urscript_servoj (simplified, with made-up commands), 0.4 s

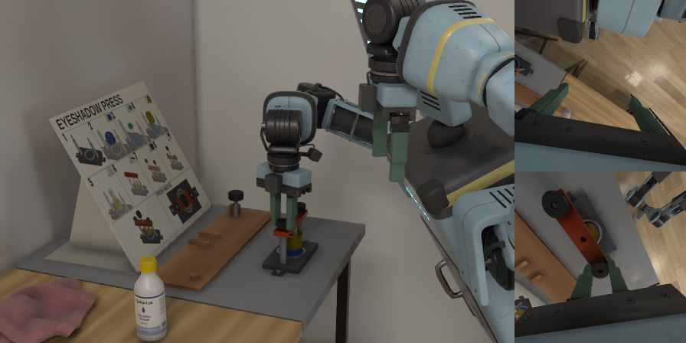R joints 135 46 -90 124 105 -93 30, 405 -179 108, 0 0 -100, -74 67 0, 28. L joints 18 133 65 110 -30 107 -119, 284 231 370, 0 0 -100, 0 100 0, 110. Torso joints 374. Base. Camera 519 1249 693, -4 -95 -31, -100 4 -1
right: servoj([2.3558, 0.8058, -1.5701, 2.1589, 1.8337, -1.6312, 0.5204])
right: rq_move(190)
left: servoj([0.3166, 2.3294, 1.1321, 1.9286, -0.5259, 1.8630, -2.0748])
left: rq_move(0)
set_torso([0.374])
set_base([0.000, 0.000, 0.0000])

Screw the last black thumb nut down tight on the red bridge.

right: servoj([2.4051, 0.8052, -1.6341, 2.1583, 1.8499, -1.5914, 1.4021])
right: rq_move(213)
left: servoj([0.3139, 2.3284, 1.1304, 1.9328, -0.5275, 1.8592, -2.0746])
set_torso([0.375])
set_base([0.000, 0.000, -0.0001])
